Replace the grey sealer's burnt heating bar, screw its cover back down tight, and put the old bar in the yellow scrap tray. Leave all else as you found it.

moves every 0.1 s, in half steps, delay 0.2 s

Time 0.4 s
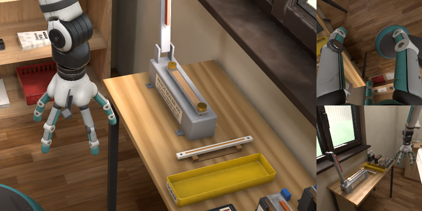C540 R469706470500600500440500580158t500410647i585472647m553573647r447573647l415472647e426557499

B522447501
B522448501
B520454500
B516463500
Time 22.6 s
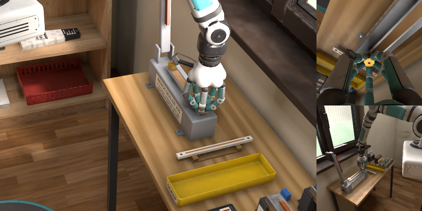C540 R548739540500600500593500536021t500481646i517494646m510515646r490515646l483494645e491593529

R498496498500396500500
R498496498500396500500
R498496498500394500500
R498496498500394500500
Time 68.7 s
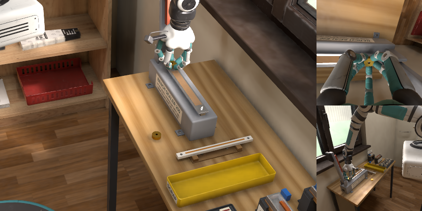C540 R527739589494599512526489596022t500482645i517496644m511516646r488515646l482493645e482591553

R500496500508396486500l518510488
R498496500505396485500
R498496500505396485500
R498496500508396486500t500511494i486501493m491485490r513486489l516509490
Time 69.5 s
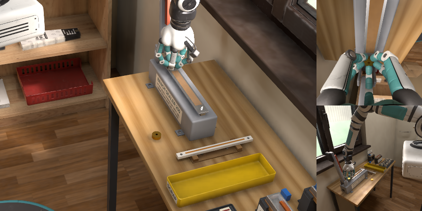C540 R528739589495599512403492523022t500481645i516496644m511515645r488515646l481492646e482591553

R496500501500524502500i500499499m501501500r499501500l499501500
R498500498498572509500t500498500i501499499m501502500r498502500l498500500
R498500498494598513500m501502500l498500500
R498500498494604513500t500499499r499501500
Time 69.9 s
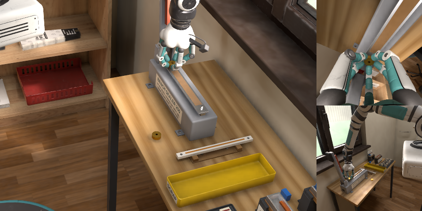C540 R527738589495599513402493517026t500479646i519495645m512517646r487517646l480492646e482591553

R498498498494604513500
R500498498494604513500
R500498498494604513500t500501500
R500498498496604513500
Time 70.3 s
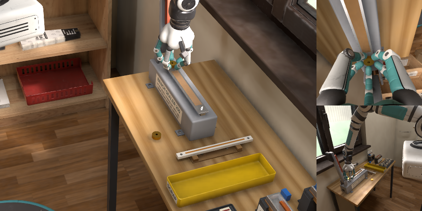C540 R527739589495599512444487582029t500478645i520495644m513519646r486518646l478492646e482591553

R500498498496604513500t500499501i501499501m501500500r500501500l499500500
R500498498494604513500
R498498498494604513500t500499502i502498503m500499501r502499501l501501501
R498498498494604513500t500503501i499499502m498497501r503497500l503502501
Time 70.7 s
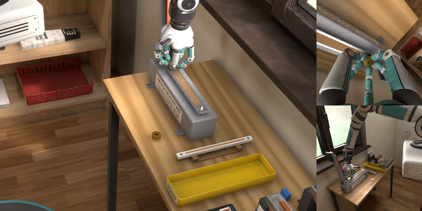C540 R527739589495599513520488597030t500478645i520495644m513519646r486518646l478492646e482591553

R500498498496594513500i498500501r503496500
R500498498498556509500t500505500i495501500m497496500r503496500l505502500
R500500498500508502500t500502499i497501498m498497498r502497498l504501498
R498500498503454493500t500507496i491503495m493491494r507491494l511504494
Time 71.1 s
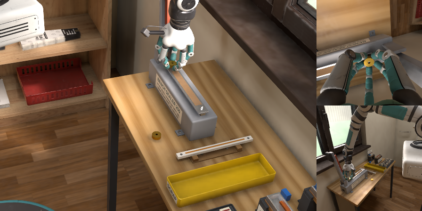C540 R527739589495599513579496561025t500480647i520493647m513517647r488517647l480493647e482591553

R498498498504414489500t500512493i484505490m488486489r511485489l517506489
R498498498506398487500t500514491i480506488m486482486r514482486l521508486
R500496498506396487500t500513492i482505489l520508487
R500496498506396487500l519509488
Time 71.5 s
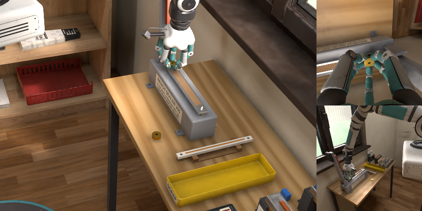C540 R527739589494599513539490591021t500482645i517496645m511515646r488515646l482493646e482591553

R498496500506396487500i482503489m488483487
R498496500508396486500t500512494i483503490l519510488
R498496500508396486500
R498496500507396484500i483502491m489483488r515483486l519511487
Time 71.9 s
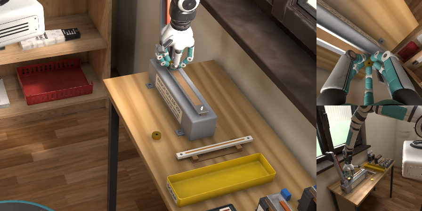C540 R527739589494599512471487595021t500482645i516496644m511515645r488515646l482492646e482592553

R498496500507396484500i484502492m489484489r515484487l519510488
R498496500506396487500t500506497i492501497m495492496r507492495l509506495
R498496500506396487500t500500499i500501500m500501500r499500500l501500500
R498496500506420491500t500500499i501500500l499500500
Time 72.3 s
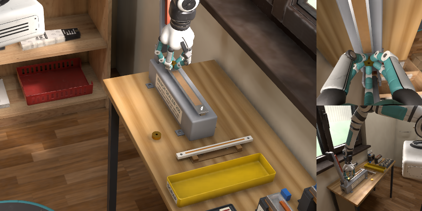C540 R528739589495599512412490546021t500482645i516495644m511515645r488515646l482492646e482591553

R496498501505462495500t500500499m500501500r500501500
Rt500500499i500500499m500501499r500501499l499501499
R498498498t500499500i500499499m501501500r499502500l499501499
R498498498500500500500t500499500i501499499m502502500r498502500l498500499
